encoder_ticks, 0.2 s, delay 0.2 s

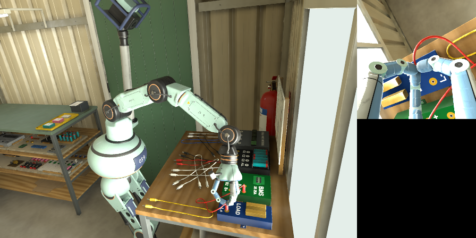R joints 20 56 58 -28 53 -123, 612 -341 75, 2 -44 -90, -48 78 -40, 1, tips 0 -6 133, 11 3 133, -7 2 134. Torso joints 299. Base. Camera 714 -1019 711, -33 86 -39, 94 32 -9
2280,2687,2707,1730,2651,648,1,0,-6,133,11,3,133,-7,2,134,299,0,0,2048

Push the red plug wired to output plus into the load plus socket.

2338,2751,2546,1974,2782,435,0,0,3,127,-1,-1,125,7,-4,124,299,0,0,2048
